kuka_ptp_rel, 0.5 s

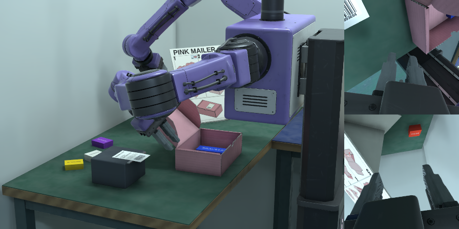R joints 129 1 9 84 -40 -85 -22, 571 -365 187, 0 -79 -61, 100 -1 0, 64. L joints 81 77 83 133 -39 -88 45, 281 168 121, -41 -44 -80, -36 -73 58, 20. Torso joints 803. Base. Camera -323 1536 632, 39 -88 -28, -92 -40 -1

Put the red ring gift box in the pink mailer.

R: PTP_REL {A1 -0.83, A2 -0.01, A3 0.04, A4 -1.17, A5 0.19, A6 -0.30, A7 -0.39}
L: PTP_REL {A1 -0.05, A2 -0.55, A3 -0.02, A4 -0.79, A5 0.28, A6 -0.16, A7 -0.16}
SET_base({forward 31.3, left 0.0, turn_left -0.02})
